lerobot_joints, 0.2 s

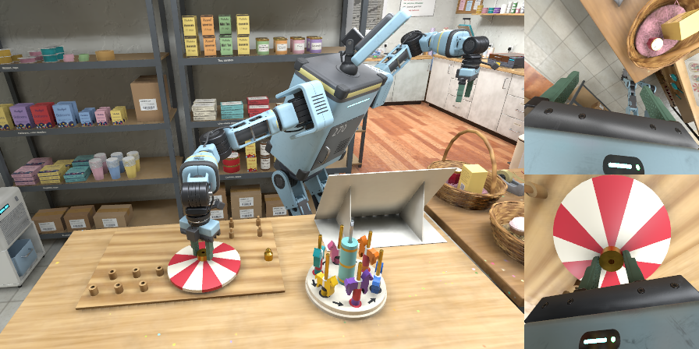R joints -41 54 68 78 -105 87 -152, 100 -772 69, -1 0 -100, 95 31 -1, 39. L joints 8 124 25 102 123 -89 24, 422 417 380, 0 0 -100, 0 -100 0, 110. Torso joints 437. Base. Camera 808 -1224 727, -63 64 -44, 72 69 -2
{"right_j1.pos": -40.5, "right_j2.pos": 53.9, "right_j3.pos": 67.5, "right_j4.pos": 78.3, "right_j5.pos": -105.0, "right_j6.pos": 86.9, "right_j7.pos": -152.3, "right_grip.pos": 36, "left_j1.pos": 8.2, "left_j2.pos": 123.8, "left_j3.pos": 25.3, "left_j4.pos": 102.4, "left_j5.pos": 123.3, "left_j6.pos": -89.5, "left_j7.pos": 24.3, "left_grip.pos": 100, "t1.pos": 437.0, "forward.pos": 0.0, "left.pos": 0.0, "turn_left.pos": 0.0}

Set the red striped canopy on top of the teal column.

{"right_j1.pos": -42.9, "right_j2.pos": 54.4, "right_j3.pos": 73.0, "right_j4.pos": 81.3, "right_j5.pos": -104.2, "right_j6.pos": 91.3, "right_j7.pos": -150.3, "right_grip.pos": 27, "left_j1.pos": 8.2, "left_j2.pos": 123.8, "left_j3.pos": 25.2, "left_j4.pos": 102.4, "left_j5.pos": 123.3, "left_j6.pos": -89.5, "left_j7.pos": 24.2, "left_grip.pos": 100, "t1.pos": 437.1, "forward.pos": 0.0, "left.pos": 0.0, "turn_left.pos": 0.0}
